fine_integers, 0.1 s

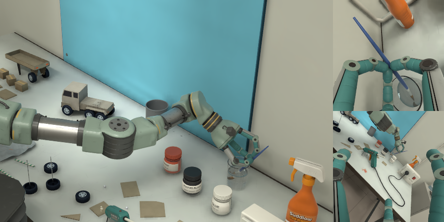R 438 -124 959, 13 99 -7, 98 -12 16, 142, tips 0 -82 147, 71 41 147, -71 41 147. L 739 526 872, 83 -10 -55, -25 -94 -22, 4, tips 0 12 133, 7 -6 132, -7 -6 133. Camera 870 -841 1802, -25 83 -50, 95 30 3
43752,-12389,95876,-12877,-13202,-13767,14210,0,-8181,14669,7069,4080,14674,-7069,4079,14675,73932,52580,87170,-26590,5103,-14489,351,0,1217,13266,650,-555,13229,-652,-553,13278

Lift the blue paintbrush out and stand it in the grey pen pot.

43755,-12395,95869,-12882,-13209,-13762,14210,0,-8180,14669,7068,4079,14675,-7068,4079,14675,74175,52441,88898,-26588,5106,-14482,0,0,665,12978,253,-120,12836,-164,-111,12792
